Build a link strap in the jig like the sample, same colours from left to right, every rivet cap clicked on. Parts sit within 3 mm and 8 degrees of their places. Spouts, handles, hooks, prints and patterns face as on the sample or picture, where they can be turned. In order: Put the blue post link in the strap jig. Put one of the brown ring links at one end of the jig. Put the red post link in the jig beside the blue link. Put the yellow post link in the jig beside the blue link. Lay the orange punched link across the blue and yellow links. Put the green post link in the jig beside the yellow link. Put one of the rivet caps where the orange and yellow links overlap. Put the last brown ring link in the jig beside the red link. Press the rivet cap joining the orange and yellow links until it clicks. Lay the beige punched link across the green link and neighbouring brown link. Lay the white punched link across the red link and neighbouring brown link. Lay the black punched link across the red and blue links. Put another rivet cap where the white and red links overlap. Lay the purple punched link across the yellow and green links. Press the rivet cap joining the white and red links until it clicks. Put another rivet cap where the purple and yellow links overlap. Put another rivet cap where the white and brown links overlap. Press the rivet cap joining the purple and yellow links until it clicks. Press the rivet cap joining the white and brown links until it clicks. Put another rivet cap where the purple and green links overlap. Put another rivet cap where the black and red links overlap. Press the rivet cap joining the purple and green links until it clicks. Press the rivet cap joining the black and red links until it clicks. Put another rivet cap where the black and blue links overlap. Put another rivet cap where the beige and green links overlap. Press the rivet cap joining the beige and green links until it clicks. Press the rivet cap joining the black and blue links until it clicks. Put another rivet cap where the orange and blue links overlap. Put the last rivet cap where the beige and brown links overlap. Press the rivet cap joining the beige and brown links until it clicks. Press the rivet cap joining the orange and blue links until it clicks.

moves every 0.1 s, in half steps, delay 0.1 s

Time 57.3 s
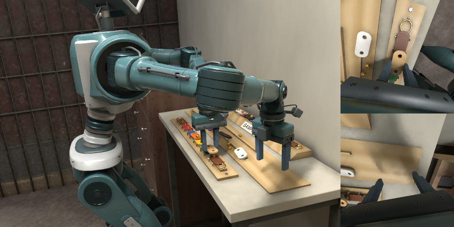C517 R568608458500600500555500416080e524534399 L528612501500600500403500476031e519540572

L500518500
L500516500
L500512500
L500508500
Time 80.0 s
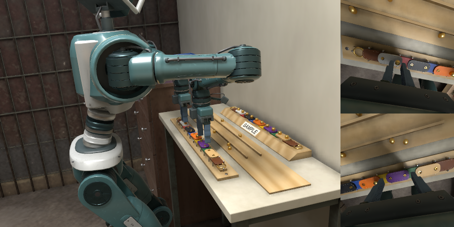C517 R523609520500600500523500403068e547532452 L508611579500600500524500403019e468535639

R500496500500498500460
R500498500500498500468
R500500500
L500500500500500500480
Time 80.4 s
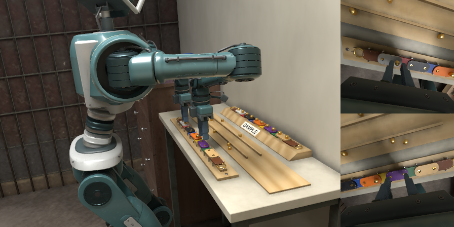C517 R523608520500600500524500403032e547531451 L508611579500600500524500403019e468535639

L500502500
hold
hold
hold
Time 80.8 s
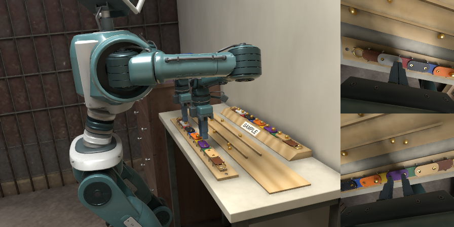C517 R523608520500600500524500403022e547531451 L508611579500600500524500403000e469535639

hold
L500502500
L500506500
L500512500
L499520502
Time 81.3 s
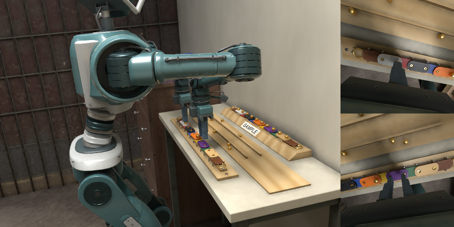C517 R523608520500600500524500403022e547532451 L508611579500600500524500403000e469535639

L499526502
L497530501
L497534501
hold
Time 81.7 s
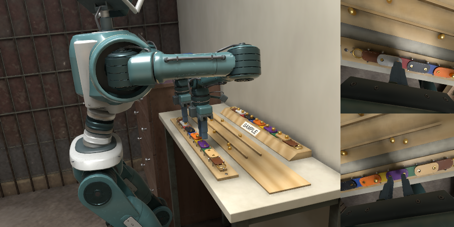C517 R523608520501600500524500403022e547531451 L508612579501600500523500403000e469535639

L497534501
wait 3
R504500502
R505500503
hold
hold
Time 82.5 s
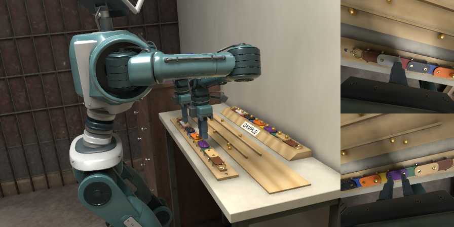C517 R523608520501600500524500403022e547532451 L508612579502600500523500403000e469536639

R504500502
hold
hold
L497536501
L497540501
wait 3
R504502509 L496518503
R508500520 L496500503498498504522
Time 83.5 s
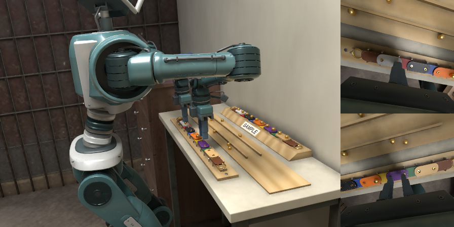C517 R523608520501600500524500403022e547532451 L508612579502600501523500403000e469536639

R515500540 L500494509
R518498555 L503490520
R522500566 L510486550
R523500569 L518488582
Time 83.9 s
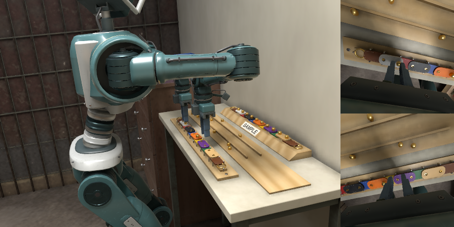C517 R526608527500600500524500403022e547532457 L508610581500600500524500403018e467535639

R523502569 L524494605
R523502569 L525498615
R524502569 L526500618503500499500e452488509
R524502569 L524502617e466488505
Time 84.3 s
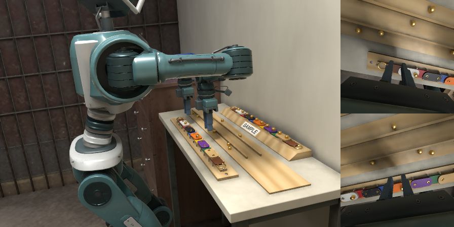C517 R530608542500600500524500403022e546534470 L512609601500600499524499403022e454533643

R523506569 L523508614
R519512562 L522512604
R515514544 L518514577
R511510526 L511510547
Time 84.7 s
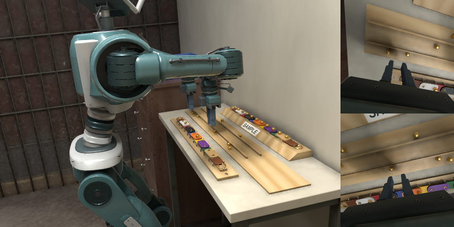C517 R534609556499600500524500403022e542536483 L517610624500600500524500403022e449532643

R505506512 L505506521
hold
hold
hold
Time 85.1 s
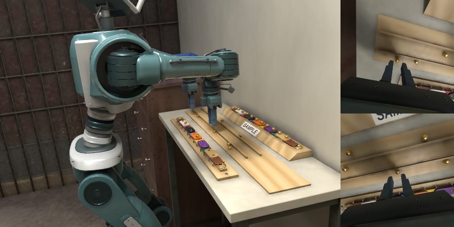C517 R536610560500600500524500403022e540538486 L518611631500600500524500403022e449532643

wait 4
L500500500
R498502499
hold
hold
hold
R498514499 L500514500
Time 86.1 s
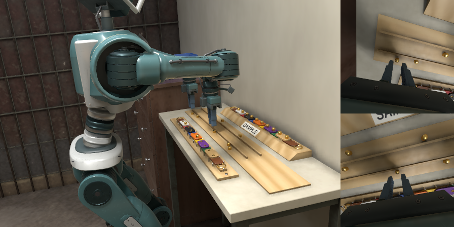C517 R535611560500600500524500403022e540538486 L518611631500600500524500403022e449532643

R497528496 L498528499
R499536497 L498536499
R500534500 L500534500
R500526500 L500526500
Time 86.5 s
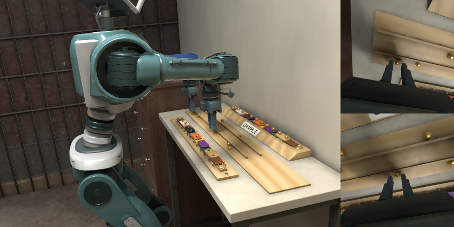C517 R535616559500600500524500403022e540540486 L518617631500600500524500403022e450533643

R500516500 L500516500
R500508500
L500502500
hold
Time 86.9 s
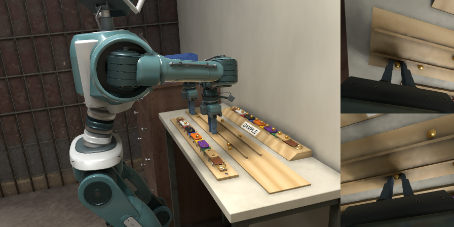C517 R535619559500600500524500403022e539542486 L517620631500600500524500403022e451534643

hold
R498500499500500500478 L500500500500500500478
hold
R500500500
hold
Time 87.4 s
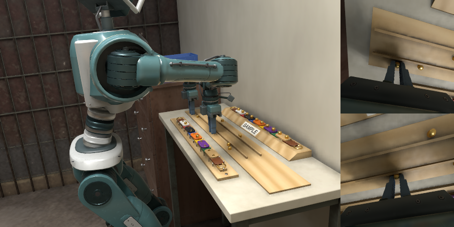C517 R535619559500600500524500403013e539542486 L518620631500600500524500403013e451534643

hold
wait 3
R500488500 L500488500
R500470500 L500470500
R496456491 L496456491
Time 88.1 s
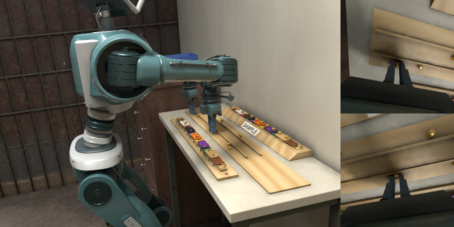C517 R535618559500600500524500403013e539542486 L518618631500600500524500403012e451534643

R487450477 L489452474
R473458447 L478458439
R455474415 L462476396
R441492389e526476412 L451492366e507498499
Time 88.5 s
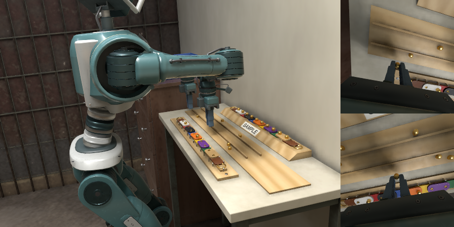C517 R531609552500600500524500403013e542536480 L515609622500600500524500403012e447532643

R435500380 L447500357e526502498
R442506392 L454504374e541506495
R457514418 L463512403e541510495
R473516452 L479514441497500501500e533510493
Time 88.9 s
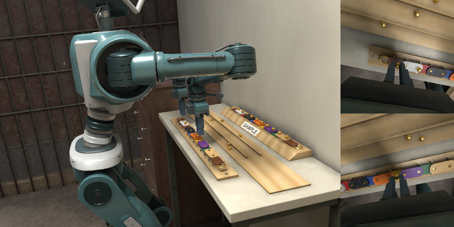C517 R520608529501600501524501403013e547532462 L505609594501600501524501403012e452532643

R486512479 L491514475e518504496
R497508494 L497508494
hold
hold
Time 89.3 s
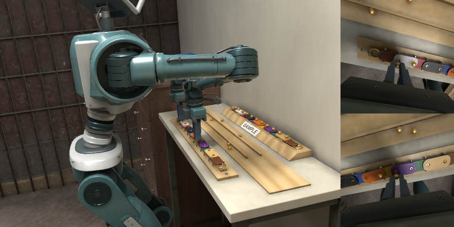C517 R517611524500600500524500403013e547533458 L503611589500600500524500403012e456534642

hold
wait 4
R505504503 L510504503
R511508506 L516508504
R510510503 L512510502
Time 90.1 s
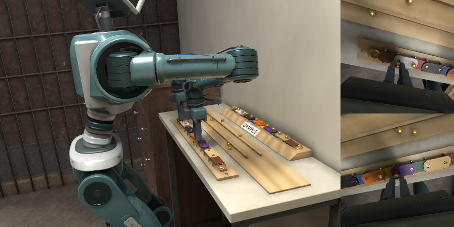C517 R518611525500600500524500403013e547533458 L504612590500600500524500403012e456534642

R504510500 L504510500
R500508500 L500508500
R500506500 L500506500
R500504500
